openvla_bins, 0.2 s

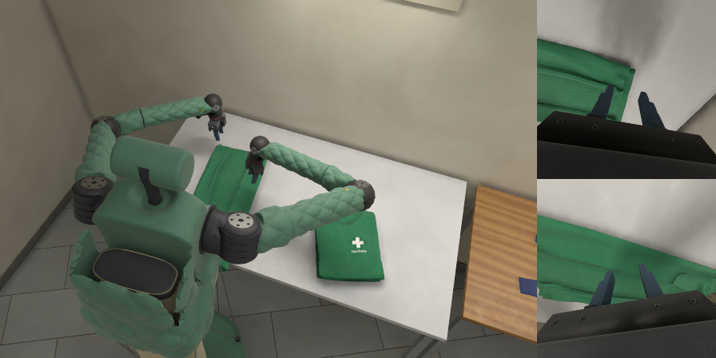R -75 -10 2099, -18 64 75, 27 76 -58, 44. L -248 -224 2270, 6 64 77, 26 -75 60, 44. Base. Camera 2609, 2 -60 -80

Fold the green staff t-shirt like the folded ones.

136 106 148 125 138 146 101 128 130 129 125 132 124 101 128 128 128
